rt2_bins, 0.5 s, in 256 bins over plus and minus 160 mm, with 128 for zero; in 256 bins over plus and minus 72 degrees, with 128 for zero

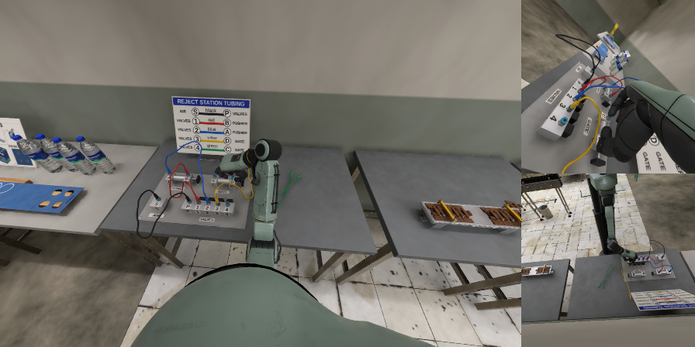R 610 -23 161, 21 7 -97, 46 87 16, 13, tips 22 34 129, 23 79 130, 8 52 89, -14 48 79. Base. Head -15 48. Camera 106 -20 737, 65 -17 -74, -26 -97 0

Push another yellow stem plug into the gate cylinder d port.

0 155 104 127 125 153 79 227 128 128 128 128 128 128 128 128 128 128 128 128 128 128 128 128 128
